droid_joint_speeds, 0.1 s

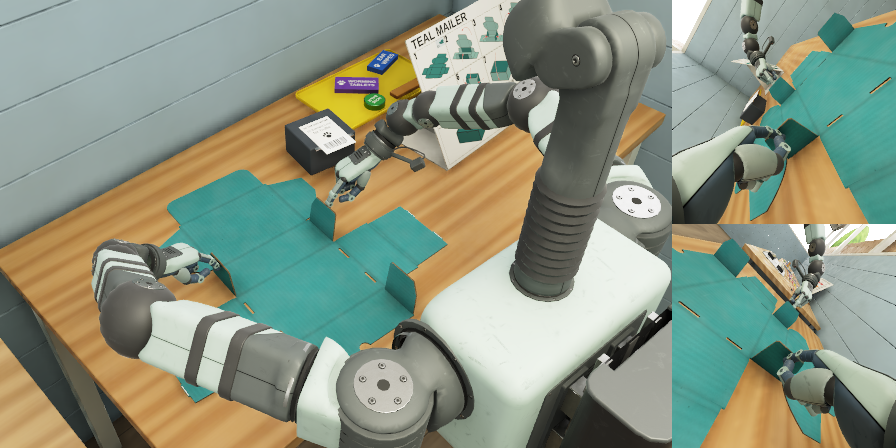R joints 93 33 50 57 10 -47 -105, 603 -186 52, 2 16 -99, 26 95 16, 0, tips 28 65 79, 24 92 102, 5 34 54, -9 32 49. L joints 94 32 47 60 6 -45 -102, 604 176 55, 4 -15 -99, -25 96 -15, 0, tips 28 -66 80, 24 -91 102, 4 -34 54, -9 -31 49. Torso joints 714. Base. Camera -196 485 1010, 56 -44 -70, -62 -78 0

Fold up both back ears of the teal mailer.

[0.07, -0.27, -0.04, 0.14, 0.14, 0.33, 0.19, 1.00, 0.000, 0.000, 0.000, 0.000, 0.000, 0.000, 0.000, 0.000, 0.000, 0.000, 0.000, 0.000, 0.05, -0.33, -0.05, 0.05, 0.14, 0.25, 0.19, 1.00, 0.000, 0.000, 0.000, 0.007, -0.011, -0.004, 0.000, 0.000, 0.000, 0.000, 0.000, 0.000, -0.001, 0.000, 0.000, 0.00]
